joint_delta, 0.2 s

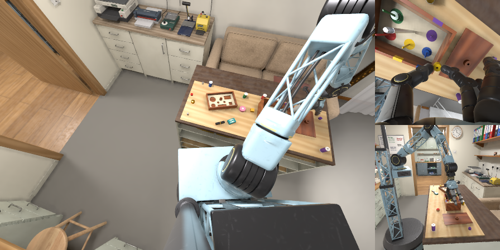R joints 32 50 -30 103 39 35 0, 446 -558 138, 1 -6 -100, 9 -99 6, 16, tips 0 -21 176, 30 110 168, 0 18 178, -30 110 168. Torso joints 662. Camera 2 200 951, 43 -2 -90, -5 -100 0

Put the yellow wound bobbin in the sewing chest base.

R442476494557514474550485t500503499i500501499m500496499r500500500
